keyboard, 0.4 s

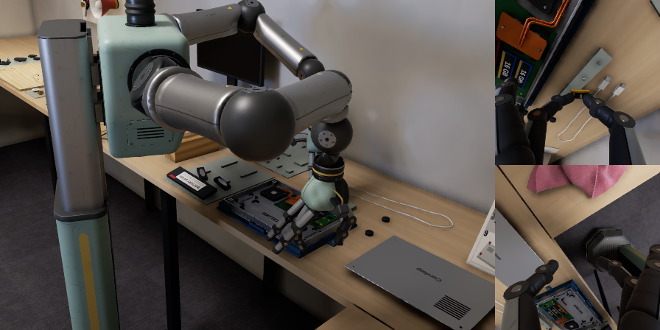R 163 573 875, 0 100 -1, -96 0 -27, 59, tips 0 -39 145, 23 102 129, 0 38 146, -23 103 129. L 250 667 1384, 22 98 -3, 28 -3 96, 12, tips 0 17 145, 23 -91 138, 0 -12 146, -23 -90 138. Base. Camera 1532, 1 42 91, 100 -2 0

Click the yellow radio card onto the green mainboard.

L> a16 f1 s88 e16 x12
